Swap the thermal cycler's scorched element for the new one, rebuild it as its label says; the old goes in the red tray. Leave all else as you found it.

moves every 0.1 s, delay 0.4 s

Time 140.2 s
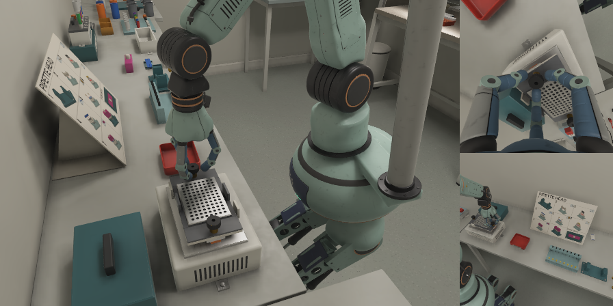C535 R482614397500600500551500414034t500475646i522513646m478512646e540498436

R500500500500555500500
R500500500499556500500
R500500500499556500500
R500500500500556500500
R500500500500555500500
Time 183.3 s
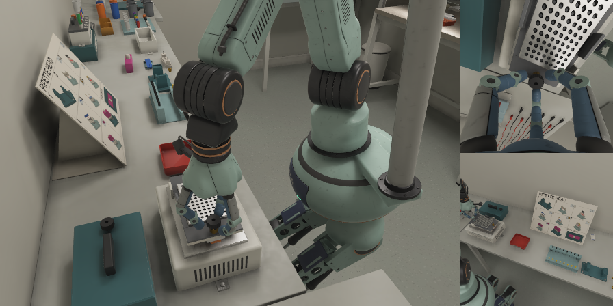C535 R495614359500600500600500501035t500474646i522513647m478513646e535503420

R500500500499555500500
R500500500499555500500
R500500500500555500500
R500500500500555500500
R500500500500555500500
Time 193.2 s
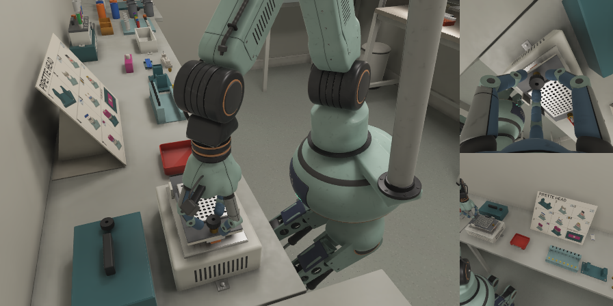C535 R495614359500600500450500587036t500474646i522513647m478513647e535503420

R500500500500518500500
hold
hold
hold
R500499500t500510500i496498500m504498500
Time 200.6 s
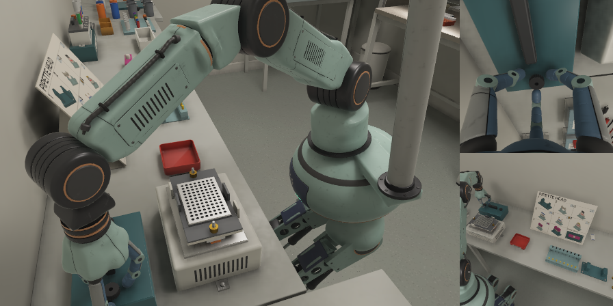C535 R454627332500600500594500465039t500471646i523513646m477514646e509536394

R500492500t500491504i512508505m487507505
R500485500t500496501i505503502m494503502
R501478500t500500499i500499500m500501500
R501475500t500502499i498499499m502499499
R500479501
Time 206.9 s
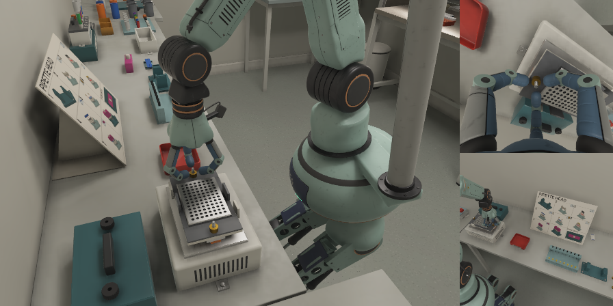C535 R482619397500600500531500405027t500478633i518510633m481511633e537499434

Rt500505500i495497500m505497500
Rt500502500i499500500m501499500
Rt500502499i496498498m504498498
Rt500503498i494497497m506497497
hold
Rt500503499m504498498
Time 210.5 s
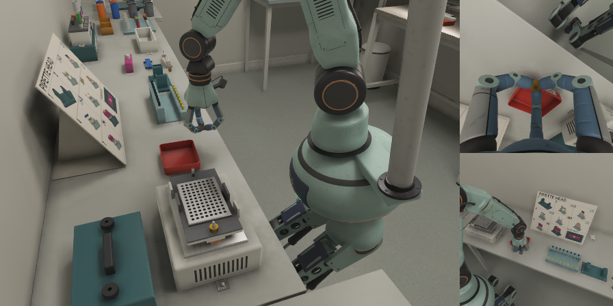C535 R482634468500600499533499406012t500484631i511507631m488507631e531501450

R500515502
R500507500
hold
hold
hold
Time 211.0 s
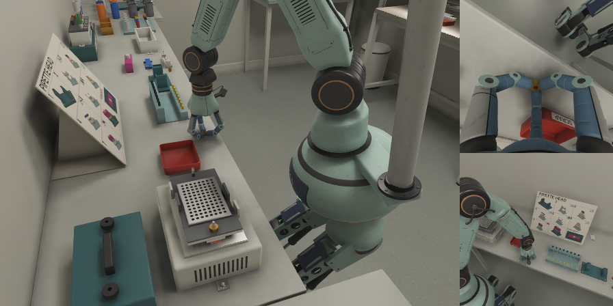C535 R482646478500600500533500406012t500484631i511507631m488507631e519508457

Rt500501499i498499499m502499499
Rt500501500i499500500m501500500
Rt500498500i502501500m498501500
Rt500496500i503502500m496502500
hold
Ri503502500
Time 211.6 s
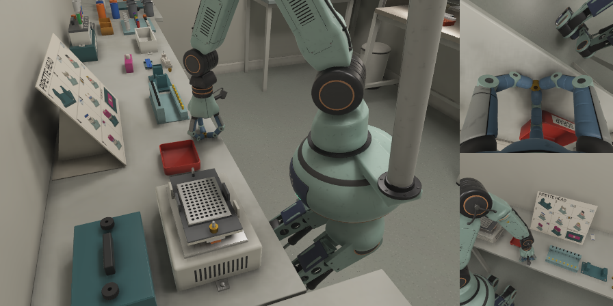C535 R482647478500600500533500406013t500484631i512507631m488507631e519508457

Rt500499501i503501501m498501501
Rm498501501
Ri502501501m498501501
hold
hold
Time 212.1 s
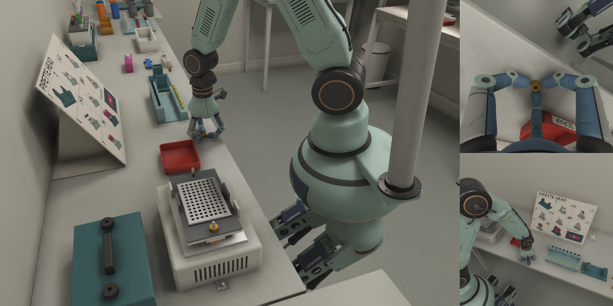C535 R482647478500600500533500406022t500480632i516509631m484509631e519508457

R500492500t500498501i501501501m499501501
R500483499500499500500
R501475492500497500500t500499500
R503471482500496500500i501500500m499500500
R504472468500493500500
R505475456500489499500
R505477451500488499500
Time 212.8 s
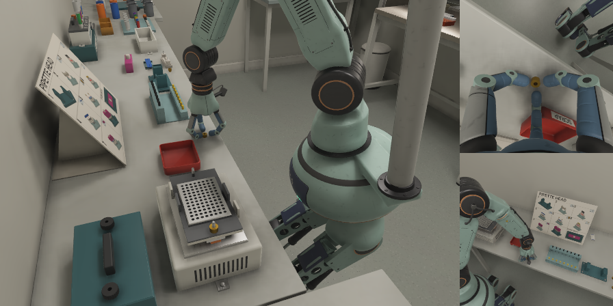C535 R482642477500600500535500406026t500478633i518511633m482511633e525504454

R505478449499488500500
R505479450499488500500
R506479449499487500500
R505479449499487500500
R505479449499488499500
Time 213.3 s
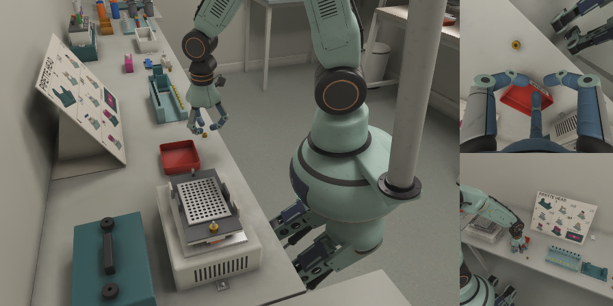C535 R484629459500600501548501413027t500479633i518511633m482510633e538498446

R505479449499488499500
R505480448499487500500
R505482447499487500500
R505486447499487499500
R505491446499487499500
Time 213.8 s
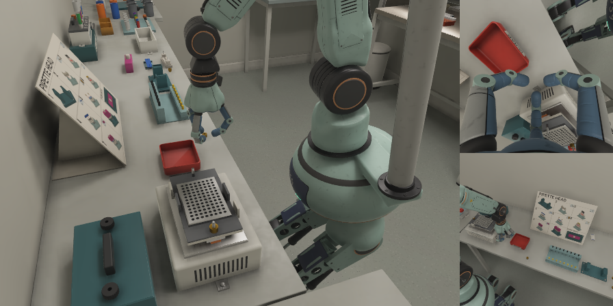C535 R488616429500600501569501428027t500479633i518511633m481510633e551495443

R506495444498487499500
R506499445498487500500
R506500444499486500500
R506500443499486499500
R505501444499487499500
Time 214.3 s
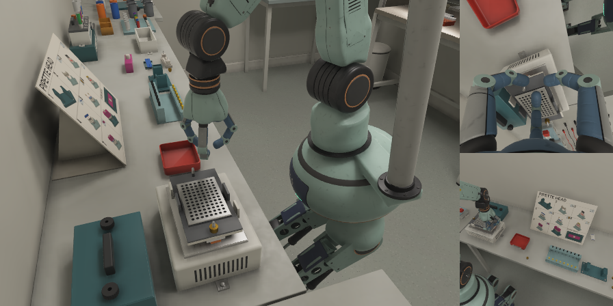C535 R490608403500600501583501445027t500479633i519511633m481510633e549495442

R505504446499487500500
R505509451499488500500
R503514468499492500500
R501517485
R500511495499499500500
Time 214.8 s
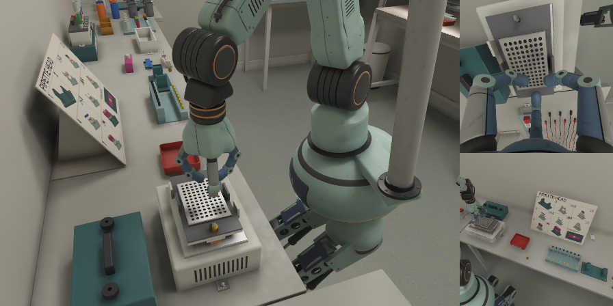C535 R493608373500600501594500467027t500479633i519511633m481510633e540499430

R500504499
hold
hold
hold
R501508501
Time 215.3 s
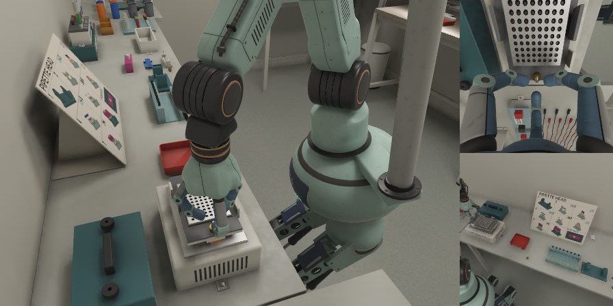C535 R495614358500600500598500479027t500479633i519511633m481510633e535504419

R501515501
R500516500
R500512499
R500506500
hold
hold
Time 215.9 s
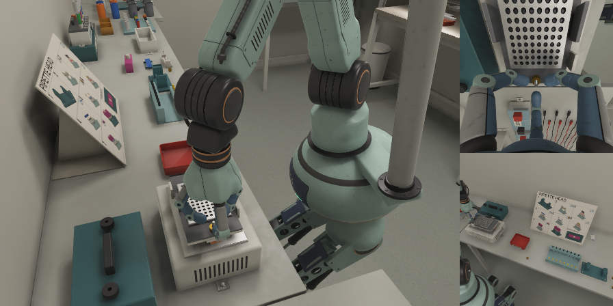C535 R495618359500600500598500479027t500479633i519511633m481510633e533505418

Rt500506500i495497500m505497500
Rt500501499i498499499m501499499
Rt500503499i496498498m504498498
Rt500504498i495497497m505497497
hold
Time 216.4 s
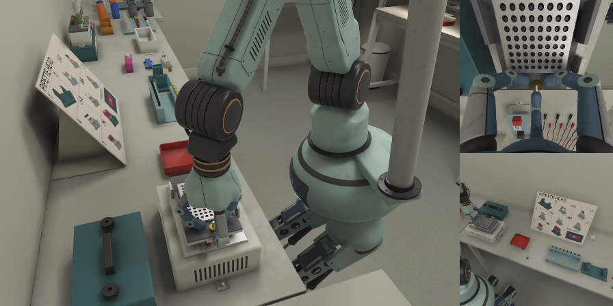C535 R495621359500600500598500479026t500479633i518510633m482510633e533505417

Rt500503501i497499502m503499502
Rt500498501i501501501m499501501
Rt500500499i498499499m501499499
Rt500502498i496498497m503498497
Ri497498498
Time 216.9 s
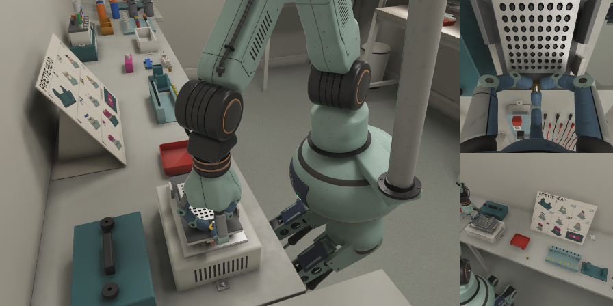C535 R495621359500600500598500479014t500485631i513507631m487507631e533505417

Rt500503499i496498498m504498498
hold
hold
R500492500m503498499
R500484500
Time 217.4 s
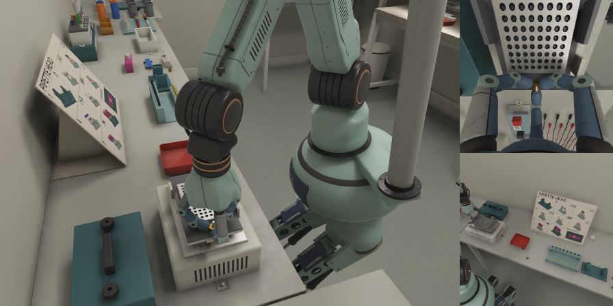C535 R495621359500600500598500479013t500485631i512507631m488507631e533505417

R500480501
R500478504
R499480518500502500500
R497484534500504500500
R496491546500506499500m504498498
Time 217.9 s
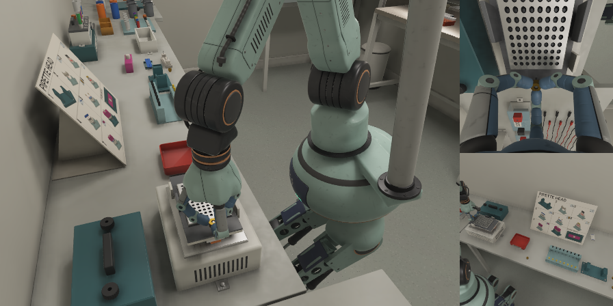C535 R495616359500600500598500479012t500485631i512507631m488507631e534504419

R495498552500507499500
R495501554501507500500
R495502554501507500500
R496502555501507500500
R495503554501507500500
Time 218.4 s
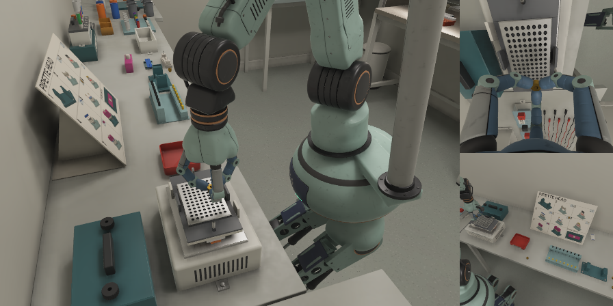C535 R494608375500600499596499472012t500485631i512507631m488507631e540499430

R495507555501507500500
R495511554501507500500
R495516552501507500500
R495521550501507500500
R495525549501506500500
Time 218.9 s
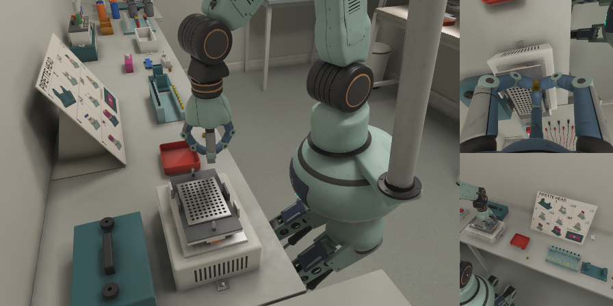C535 R491610407501600499591499459012t500485631i512507631m488507631e551495443

R495526549501506501500
R495527549501506501500
R495527548501506500500
R495527549501506500500
R495526548501506500500
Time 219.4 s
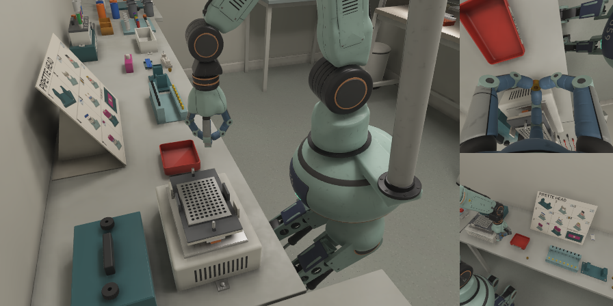C535 R488621435500600499585499447012t500485631i512507631m488507631e548495443

R496524544501506500500
R496522537501505500500
R497524524
R498526513501501501500
R499522505501501501500
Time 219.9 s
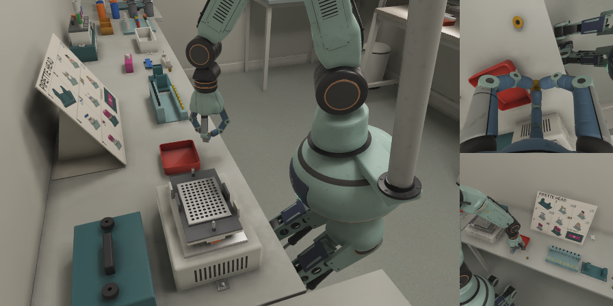C535 R486635460501600499578499438012t500485631i512507631m488507631e533500447

R500515501501501500500m503497497
R500508500
hold
hold
Ri498499499m502498499
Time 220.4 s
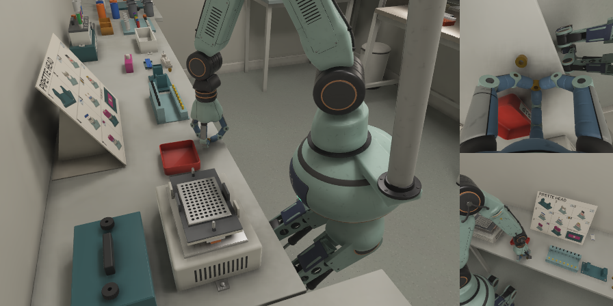C535 R486646467500600499576500435012t500485631i512507631m488507631e523505452

Rt500501500i499500500m501499500
Rt500499500i501501500m499501500
Rt500497500i503502500m497502500
Rt500496500i503502500
Rm498501500
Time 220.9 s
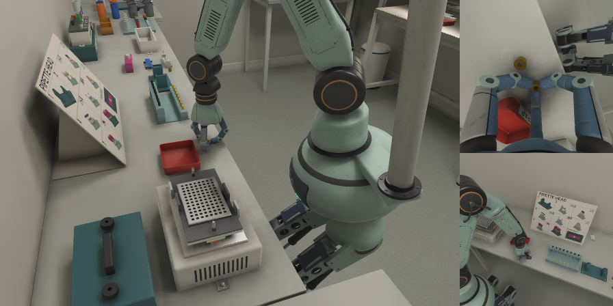C535 R486647467500600500576500435012t500485631i512507631m488506631e521506452

hold
Rt500499500i501500500
Ri501500500
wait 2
R500496500t500488501i511506501m489506501
R500491500t500485507i522512515m478513515
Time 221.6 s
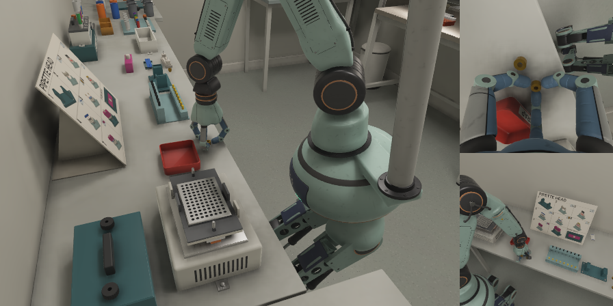C535 R486647467500600500576500435020t500481631i515509631m485508631e521506452

R500486500t500473515i529517515m471517515
R500484500t500467513i533519511m467520511
R500483500t500463507i534520503m467519503
R500483500t500472501i522513500m478513500
R501482498t500484499
R501481495500501500500
R500479487500503500500
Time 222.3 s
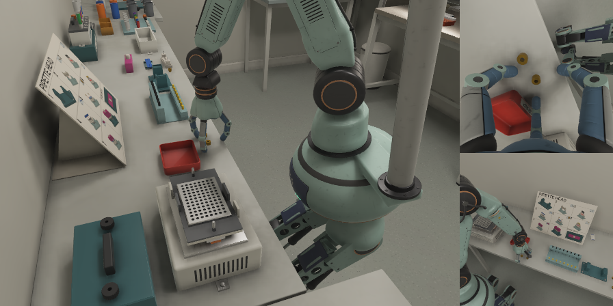C535 R485641467500600500576500435098t500445647i551529647m450529647e527503450

R500478479500504500500
R500479474500505500500
R500480471500505500500
R500482470500506499500
R500483470499506499500
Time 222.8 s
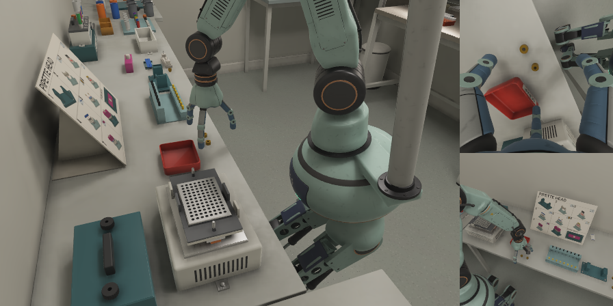C535 R486630463500600500574500433138t500423647i567539647m433539647e538498447

R499483470499506500500
R500483469499506500500
R501483469499506500500
R500483469500506500500
R500483470500506500500
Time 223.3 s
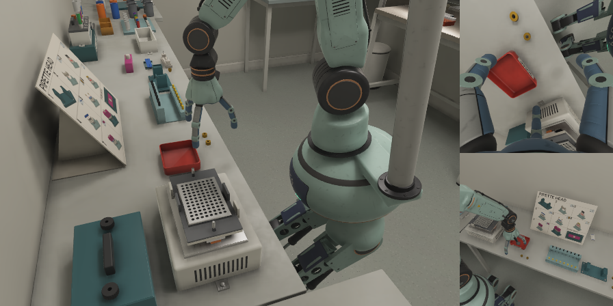C535 R486620447500600500567500426138t500423646i567539647m433539647e548495444

R500484469499506500500
R500485469499506500500
R500487468499506500500
R500490467499506500500
R500493466499507500500
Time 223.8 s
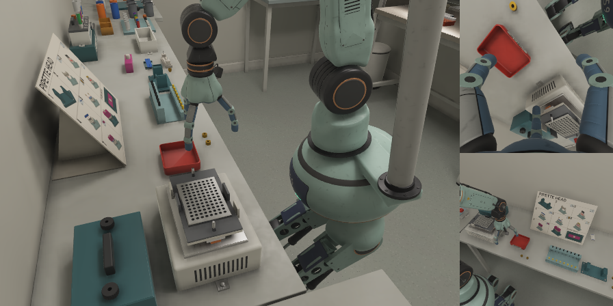C535 R486611432500600501559501419138t500423646i567539647m433539647e553494444

R500497465499507500500
R500499464499507500500
R500499465499507499500
R500500465499507499500
R500502465500507500500
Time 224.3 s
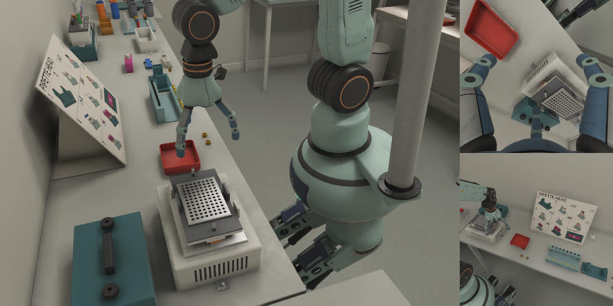C535 R486605412500600500547500412138t500423646i567539647m433539647e551495444

R500504467500506500500
R500509474499505500500
R500512481499504500500
R500512490
R500510497
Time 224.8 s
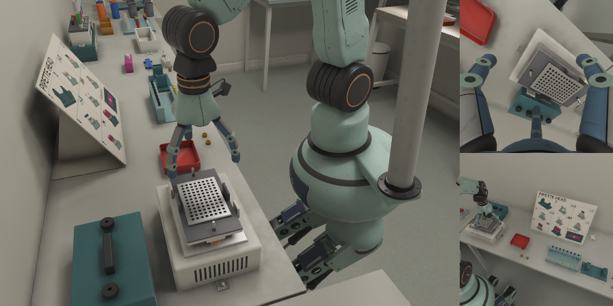C535 R486605393500600501535501406138t500423646i567539647m433539647e543497438

R500506500
hold
hold
hold
hold
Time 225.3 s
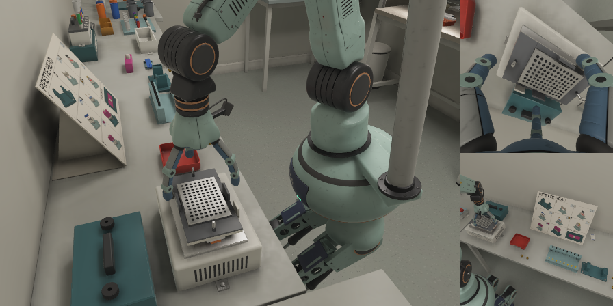C535 R486611386500600500531500405138t500423646i567539647m433539647e539499434

R499506500
R499513500
R500518500
R500519500
R500516500
R500511500
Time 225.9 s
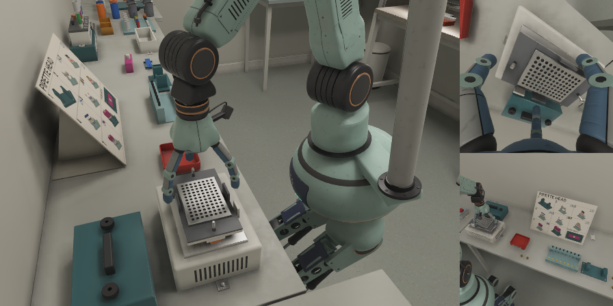C535 R486614386500600500531500405138t500423646i567539647m433539647e538499433

hold
R500501500
hold
hold
Rt500513500i490494500m510494500
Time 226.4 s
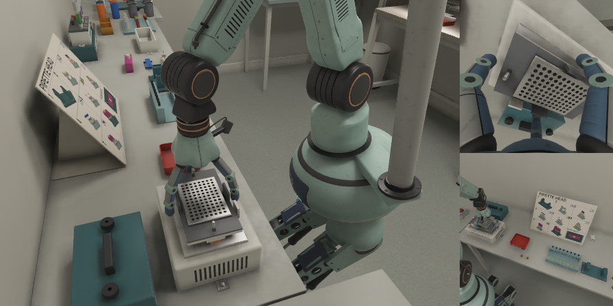C535 R486621386501600500531500405138t500423646i567539647m433539647e535501430

hold
Rt500510500i491495500m509495500
Rt500505500i502501500m504497500
Rt500498501i494496501m507497501
Rt500508502i479488501m520489501
Rt500519502i465480499m532482499
Rt500523501i464482498m534482498
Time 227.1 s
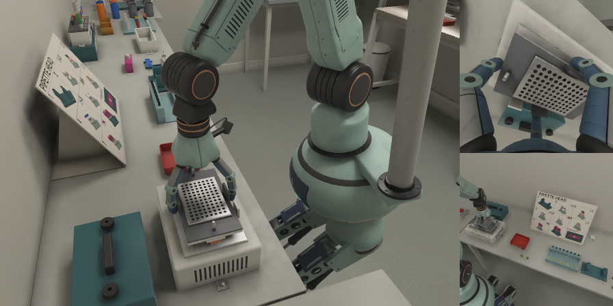C535 R486621386500600500531500405118t500434647i559534647m442534647e535501430

Rm534484497
Ri465486497m534486497
Ri464486497m535486497
hold
hold
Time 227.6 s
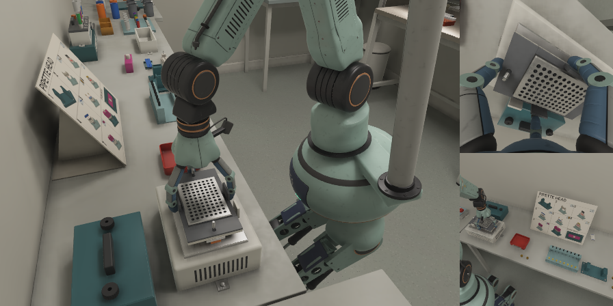C535 R486621386500600500531500405111t500437648i557529647m444529647e535501430

R500493499
R500486499i464487497m536487497
R500481500499500501500
R501478500
R501477499
R499477498
R493477495t500518500i463487497m537487497
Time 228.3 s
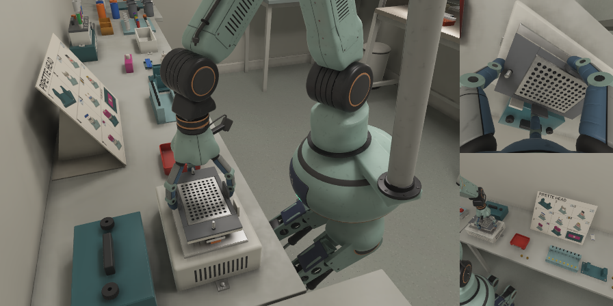C535 R485617387500600501531500405111t500438648i557529647m444529647e537500432

R485479491
R473490483
R462501475
R456508471t500516500i462487497m538487497
R456511471
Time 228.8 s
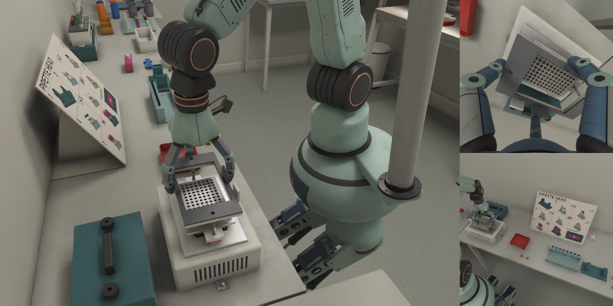C535 R484606385499600500531500405110t500439648i557530647m444530647e540498434

R457514472499499500500
R457517471
R460521473i461487496m539487496
R465524477
R477523485
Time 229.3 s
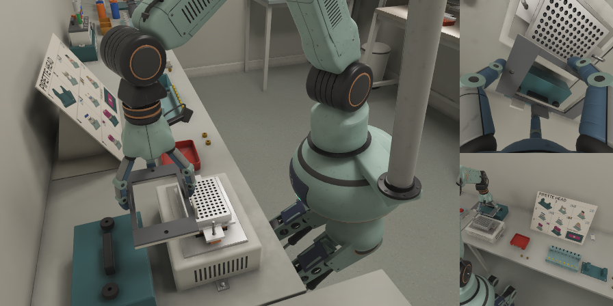C535 R462608371500600500531500405110t500439648i557530647m444530647e521510419

R489519493
R497510498
Rt500514500i461487496m540488496
R500499500
hold
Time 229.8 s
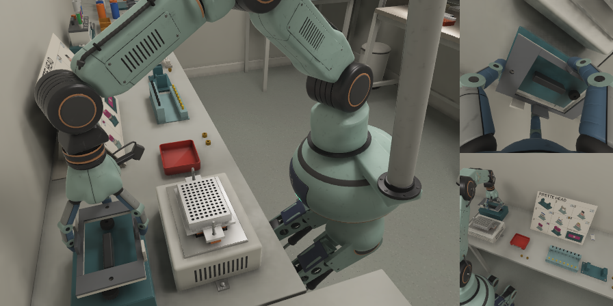C535 R445621359501600500532500405110t500439648i557530647m443530647e508526409

Ri461488497m539489496
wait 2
R500500501t500513500m540488496
R500501502499499500500i460488496
R500502502
R500502501t500512500i460489496m539489496
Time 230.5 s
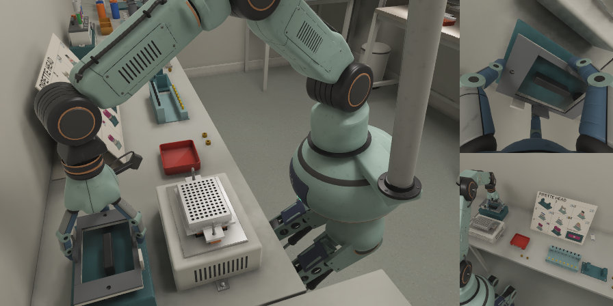C535 R444623359500600500532500405110t500439648i557531648m444530647e508526409

R500502500
hold
Rm540489496
hold
R501501500t500508501i476490500m523490500
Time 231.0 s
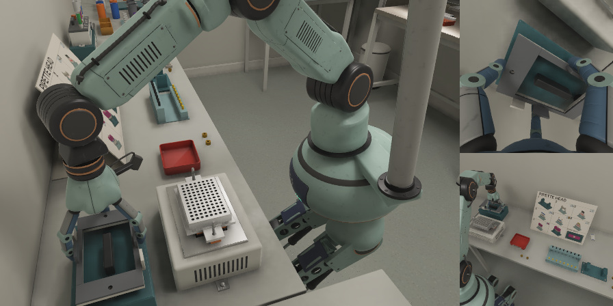C535 R444624360500600500533500406110t500439648i557531647m444531647e508526409

R501501500500500500500t500503500i490497501m510497501
R500500500t500499500i501501500m499501500
Rt500497500i503502500m498502500
Rt500495500i504503500m497503500
Rt500481499i512508500m488508500
Rt500485500i511508500m489508500
Rt500490499i506505499m492506499
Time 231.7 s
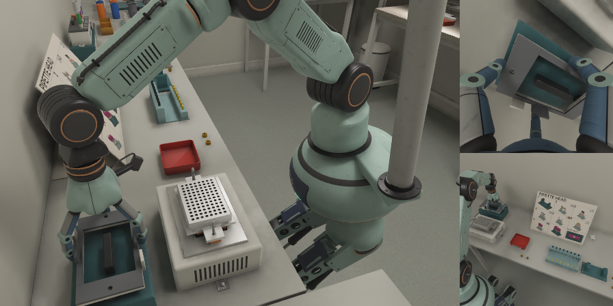C535 R444624360500600500533500406114t500438648i559532647m442531647e508526409

Rt500495498
R500499500t500502499i496499500m503499500
R500492500t500511502i486493504m514492504
R500483500t500503500i498499500m502499500
R501476500t500512502i484491503m516491503
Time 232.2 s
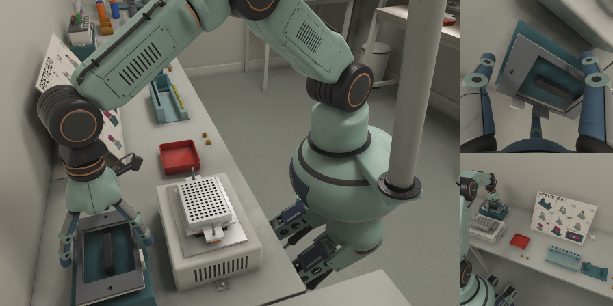C535 R444624360500600499533500406142t500420648i571540647m429540647e508526409

R502474501500499500500t500496499i504502498m496503498
R509475504500492500500t500495498i506503497m494504497
R519477508501483500500
R530483512501474500500i505503498
R538490515500466500500
